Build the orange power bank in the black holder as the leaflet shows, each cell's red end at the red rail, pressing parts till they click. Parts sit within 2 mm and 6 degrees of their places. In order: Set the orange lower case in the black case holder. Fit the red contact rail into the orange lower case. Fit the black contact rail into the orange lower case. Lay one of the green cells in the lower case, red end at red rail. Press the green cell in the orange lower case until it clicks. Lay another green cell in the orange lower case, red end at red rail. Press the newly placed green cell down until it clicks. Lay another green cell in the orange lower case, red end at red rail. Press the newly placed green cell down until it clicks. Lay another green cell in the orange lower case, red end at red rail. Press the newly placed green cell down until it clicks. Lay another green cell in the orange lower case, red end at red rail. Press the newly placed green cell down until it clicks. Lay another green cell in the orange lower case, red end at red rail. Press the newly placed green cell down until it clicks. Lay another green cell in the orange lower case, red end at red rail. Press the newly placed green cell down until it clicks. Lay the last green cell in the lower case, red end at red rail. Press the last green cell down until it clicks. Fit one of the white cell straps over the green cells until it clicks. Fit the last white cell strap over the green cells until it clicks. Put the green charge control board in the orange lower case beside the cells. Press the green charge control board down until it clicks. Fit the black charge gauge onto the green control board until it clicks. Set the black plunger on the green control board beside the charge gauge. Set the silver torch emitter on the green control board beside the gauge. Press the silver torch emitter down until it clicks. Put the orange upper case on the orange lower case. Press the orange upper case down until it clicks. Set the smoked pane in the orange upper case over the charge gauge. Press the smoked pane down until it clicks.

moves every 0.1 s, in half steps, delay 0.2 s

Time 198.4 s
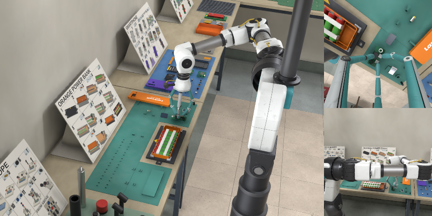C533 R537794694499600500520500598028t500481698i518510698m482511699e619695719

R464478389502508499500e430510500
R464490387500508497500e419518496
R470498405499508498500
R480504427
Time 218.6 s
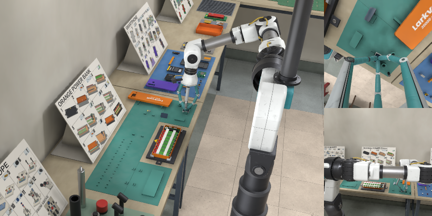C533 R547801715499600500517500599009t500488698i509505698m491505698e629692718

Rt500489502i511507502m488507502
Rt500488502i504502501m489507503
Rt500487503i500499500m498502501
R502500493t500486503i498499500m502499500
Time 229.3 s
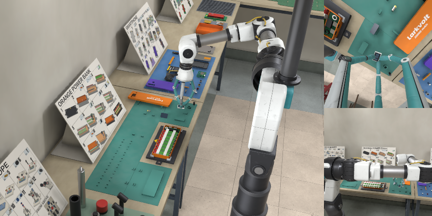C533 R539791705500600500521500598012t500484698i507508697m491506697e624694718

R459498363500510500500e419526499
R462496371499510498500e420524498
R466498383499510498500
R474502406
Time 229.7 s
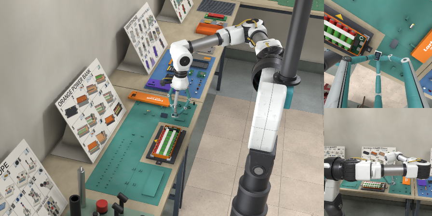C533 R532791682500600500527500596012t500484698i508508697m491507697e610698718

R480504430500504500500
R489504458
hold
hold
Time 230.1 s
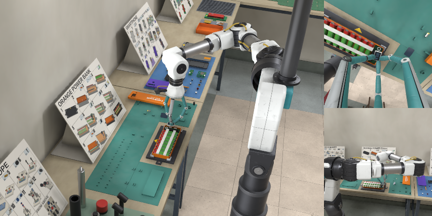C533 R528791668501600500530500595012t500484698i508508697m491507697e600702717

hold
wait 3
R508500497501514502500
R512504496501526504500
R514508495501528504500
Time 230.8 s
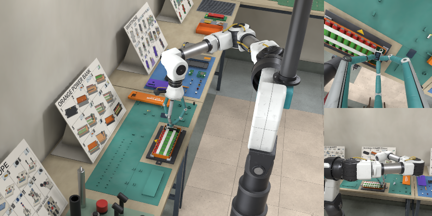C533 R528792668500600500531500595012t500484698i508508697m491507697e600702717

R510512497501522504500
R505512496501512502500
R502510496
R502508496
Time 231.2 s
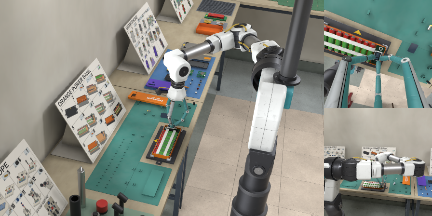C533 R530794668498600500545501590012t500484698i508508697m491507697e602703717

R502508499
hold
hold
hold
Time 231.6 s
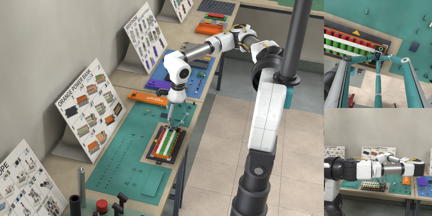C533 R530795668498600501546500589012t500484698i508508697m491506697e602703717

R500506497
R500512497
R500518497
R502520499
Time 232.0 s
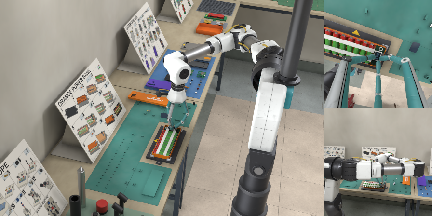C533 R530796667498600501546500589012t500484698i507508697m491507697e602703717

R502520499
hold
hold
R503508500
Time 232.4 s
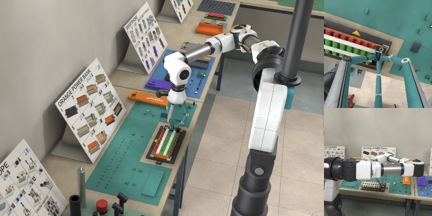C533 R530796667498600500546501589012t500485697i507509697m491508696e602704717

R503498500m505494498
R502496499t500503500i500495499m502496500
R500496497t500498501i506499501m495501501
Rt500493502i512503503m489505503
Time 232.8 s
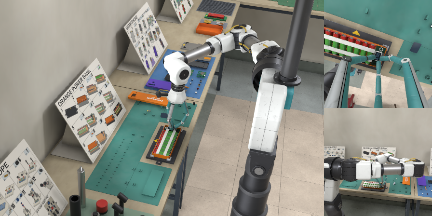C533 R530796667498600500546501589012t500485698i507509697m491507697e602704717

Rt500492502i513504503m489506503
Rt500490502i507503501m493503501
Rt500497501
hold
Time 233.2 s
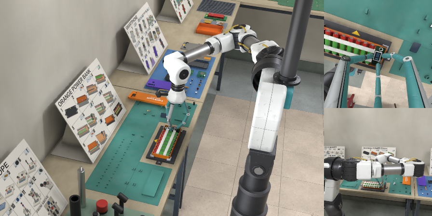C533 R530796667498600501546500589033t500477699i520512700m480511699e601704717

Rt500498500
hold
Rt500497500
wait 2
R510484513500508500500
R518472534500516500500t500501501i498499500m502499500
R536472571500530500500t500504500i496498500m504498500
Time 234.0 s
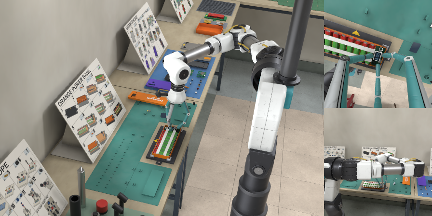C533 R530796668498600501546500589034t500476699i520512699m480511699e602703717

R549484598500540500500t500505500i496498500
R559494618499548498500t500506500i496498500m504498500
R562496629499550498500t500503499i497498499m503498499
R563496630499552498500t500507497i491495497m509495497
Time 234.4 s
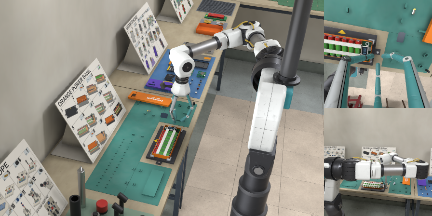C533 R537792683499600501564500577024t500481700i516509699m484509699e616698719

R563498633500552500500t500501500i499499500m501500500
R562498631500552500500t500504499i496498499m503498499
R561498627500550500500t500498502i504502502m496502502
R556496613500544500500t500498501
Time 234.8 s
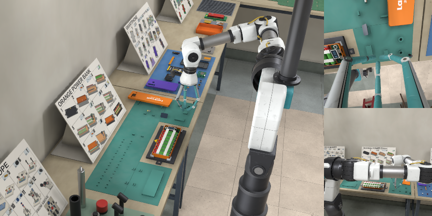C533 R548792706499600500585501553014t500486698i511506698m488507698e632691717

R549498598500538500500
R537502575502530499500
R527508555503524500500
R516508531
